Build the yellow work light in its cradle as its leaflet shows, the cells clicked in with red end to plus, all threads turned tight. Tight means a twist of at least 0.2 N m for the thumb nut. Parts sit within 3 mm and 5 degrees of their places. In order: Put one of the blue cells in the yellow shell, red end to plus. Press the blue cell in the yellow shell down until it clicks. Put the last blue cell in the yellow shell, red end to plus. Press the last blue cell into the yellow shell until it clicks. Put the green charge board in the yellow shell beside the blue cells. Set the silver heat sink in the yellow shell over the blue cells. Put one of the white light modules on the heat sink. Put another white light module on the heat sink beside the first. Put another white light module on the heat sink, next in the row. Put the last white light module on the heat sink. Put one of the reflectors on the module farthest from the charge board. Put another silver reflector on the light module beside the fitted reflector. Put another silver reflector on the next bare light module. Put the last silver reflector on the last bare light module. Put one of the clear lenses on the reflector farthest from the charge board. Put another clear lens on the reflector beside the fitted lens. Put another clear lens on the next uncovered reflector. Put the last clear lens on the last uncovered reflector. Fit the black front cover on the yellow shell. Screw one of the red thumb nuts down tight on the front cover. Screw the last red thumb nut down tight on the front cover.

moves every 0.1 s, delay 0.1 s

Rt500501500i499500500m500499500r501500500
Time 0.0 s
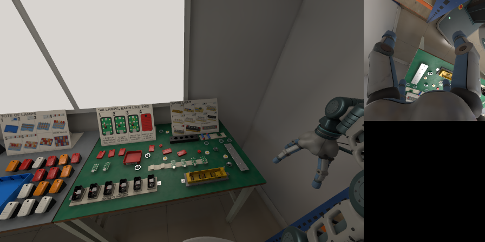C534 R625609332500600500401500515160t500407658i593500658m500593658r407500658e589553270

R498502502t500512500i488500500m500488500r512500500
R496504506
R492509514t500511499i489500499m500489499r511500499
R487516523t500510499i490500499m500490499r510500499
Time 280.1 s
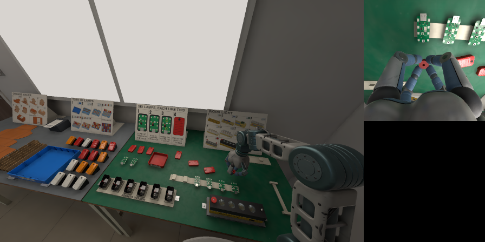C534 R575660355500600500435500576020t500480657i518500658m500519657r479500658e581560293

R506484469500469500500t500508496i487499494m500489495r514499494
R506490466500469500500i487499494r514499494
R507493465499468500500i487499494r514499494
R508494464499468500500i487499494r513499494
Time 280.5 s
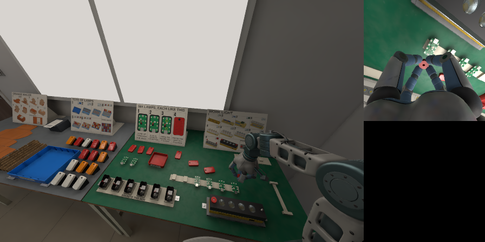C534 R578653342499600501408499538020t500480657i518500658m500519657r479500658e584555279

R507494464500468500500
R507494464500468500500
R507494465499469499500
R507494465499469499500
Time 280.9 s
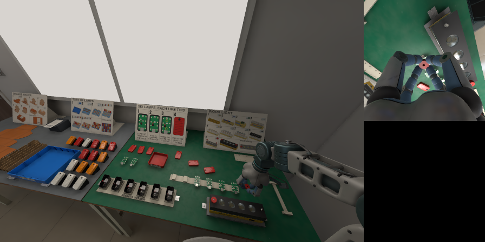C534 R581651326499600501400500491020t500480657i518500658m500519657r479500658e585553263

R507494464499468500500
R507494466500470500500
R507495470500473500500
R505496476499478500500i487499494m499489495r514499494
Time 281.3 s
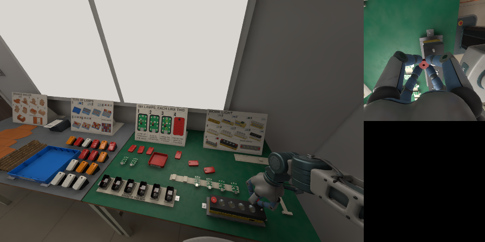C534 R584648312500600501414500449020t500480657i518500658m500519657r479500658e586553247

R503497484499485500500i487499494m499489495r514499494
R502498492499492500500i487499494m499489495r514499494
Ri487499494m499489495r514499494
Ri487499494m499489495r514499494
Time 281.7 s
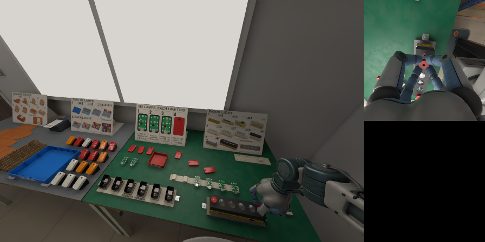C534 R585647305500600500426500433020t500480657i518500658m500519657r479500658e586553239

Ri487499494m499489495r514499494
Ri487499494m499489494r514499493
Ri487499494m499489495r514499493
Ri488499494m499489495r514499493
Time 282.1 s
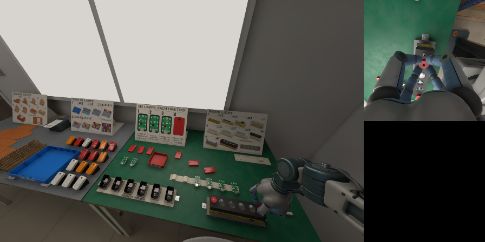C534 R586647305500600500425500433020t500480657i518500658m500519657r479500658e586553239

Ri487499494m499489495r514499493
Ri487499494m499489495r514499494
Ri487499494m499489495r514499494
Ri487499494m499489495r514499494
Ri487498494m499489495r514498493
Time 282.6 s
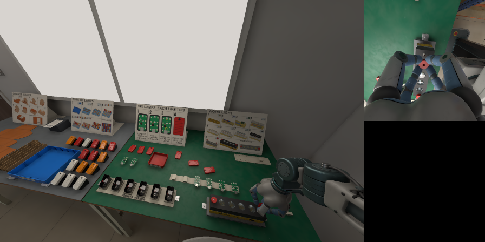C534 R585647306500600500425500433020t500480657i518500658m500519657r479500658e586553239

Ri487498494m499489495r514498493
Ri487498494m499489495r514498493
R500501500500498500500i487498494m499489495r514498493
R501501499500496500500i487498494m499489495r514498493
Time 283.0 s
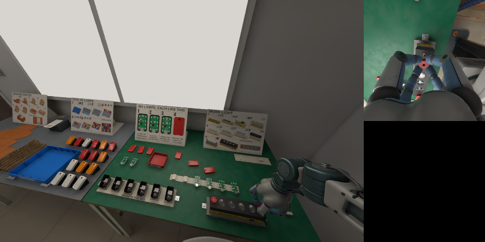C534 R585647306500600500426500433020t500480657i518500658m500519657r479500658e586553239

R503501499500493500500i487498494m499489495r514498493
R504502499500489500500i487498494m499489495r514498493
R504503499500488500500i487498494m499489495r514498493
R504503500500487500500i487498494m499489495r514498493
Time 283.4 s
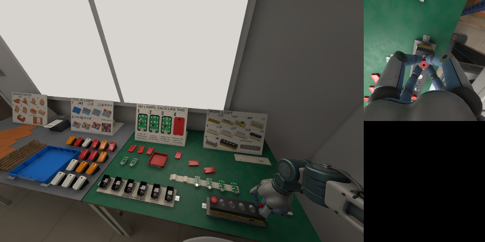C534 R587648305500600500435500424020t500480657i518500658m500519657r479500658e586553239

R504502500501487500500i487498494m499489495r514498493
R503502500501488500500i487498494m499489495r514498493
R503503499500491500500i487498494m499489495r514498493
R502504499500494500500i487498494m499489495r514498493
